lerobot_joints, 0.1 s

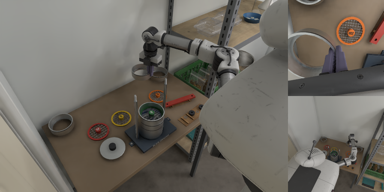R joints 57 97 -91 79 -83 91 -87, 811 -180 143, -1 0 -100, -95 -32 1, 3. Torso joints 676. Base. Camera 120 394 809, 58 -44 -68, -62 -79 -2
{"j1.pos": 57.0, "j2.pos": 96.6, "j3.pos": -90.6, "j4.pos": 78.6, "j5.pos": -83.2, "j6.pos": 91.0, "j7.pos": -87.3, "grip.pos": 3, "t1.pos": 676.1, "forward.pos": 0.0, "left.pos": 0.0, "turn_left.pos": 0.0}

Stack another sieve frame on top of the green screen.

{"j1.pos": 60.3, "j2.pos": 99.5, "j3.pos": -87.5, "j4.pos": 88.0, "j5.pos": -80.0, "j6.pos": 93.1, "j7.pos": -80.9, "grip.pos": 0, "t1.pos": 676.1, "forward.pos": 0.0, "left.pos": 0.0, "turn_left.pos": 0.0}
